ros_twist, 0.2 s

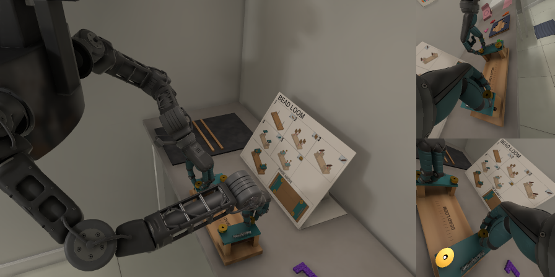R 616 -60 98, 0 -1 -100, 44 90 -1, 18, tips 14 28 124, 24 62 126, 6 61 125, -10 40 63. L 440 72 99, -1 2 -100, -90 44 1, 19, tips 16 -29 124, 24 -63 125, 6 -63 125, -10 -40 63. Base. Camera 586 -791 866, -11 82 -56, 99 14 0

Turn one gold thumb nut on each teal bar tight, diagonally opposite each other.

right_twist: {linear: {x: -0.004, y: -0.005, z: -0.001}, angular: {x: 0.02, y: 0.01, z: -1.72}}
right_gripper: {position: 0.003}
right_thumb: {thumb_x: 0.000, thumb_y: 0.000, thumb_z: 0.000}
right_index: {index_x: 0.000, index_y: 0.000, index_z: 0.000}
right_middle: {middle_x: 0.000, middle_y: 0.000, middle_z: 0.000}
right_ring: {ring_x: 0.000, ring_y: 0.000, ring_z: -0.007}
left_twist: {linear: {x: 0.000, y: 0.000, z: 0.000}, angular: {x: -0.01, y: 0.02, z: -1.68}}
left_gripper: {position: 0.004}
left_thumb: {thumb_x: 0.000, thumb_y: 0.000, thumb_z: 0.000}
left_index: {index_x: 0.000, index_y: 0.000, index_z: 0.000}
left_middle: {middle_x: 0.000, middle_y: 0.000, middle_z: 0.000}
left_ring: {ring_x: 0.000, ring_y: 0.000, ring_z: -0.013}
cmd_vel: {linear: {x: 0.000, y: 0.000}, angular: {z: 0.00}}
